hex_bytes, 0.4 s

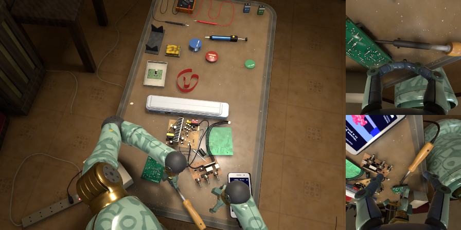R 130 1043 210, -21 97 10, -46 0 -89, 61, tips 0 -37 96, 0 36 97. L -19 1128 289, -13 99 -8, 58 1 -82, 0, tips 0 6 84, 0 -3 85. Camera 1175, 0 90 43, 100 1 0

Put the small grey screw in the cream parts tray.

80080080080080080042B8008008008008008009B045C6D58158EA5F2FFF800800800800800800
